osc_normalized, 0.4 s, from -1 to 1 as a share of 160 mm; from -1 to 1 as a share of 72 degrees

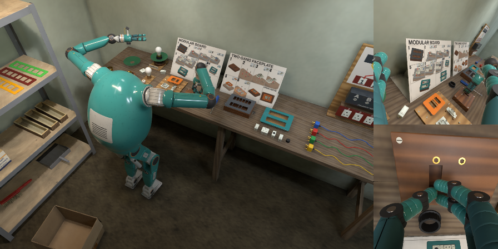R 494 -276 875, 3 8 -100, -14 99 7, 0, tips 0 -7 145, 12 6 146, -12 6 147. L 533 214 1163, 64 -76 -7, -70 -62 35, 126, tips 0 75 145, 12 -74 147, -12 -74 147. Base. Camera -862 -991 2171, 58 35 -73, 51 -86 0

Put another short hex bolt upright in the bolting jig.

[0.005, -0.001, -0.031, 0.000, 0.000, 0.000, 1.00, 0.000, 0.000, 0.000, 0.000, 0.000, 0.000, 0.000, 0.000, 0.000, 0.000, 0.000, 0.000, 0.000, 0.000, 0.000, -1.00, 0.000, 0.000, 0.000, 0.000, 0.000, 0.000, 0.000, 0.000, 0.000, 0.000, 0.000, 0.000]
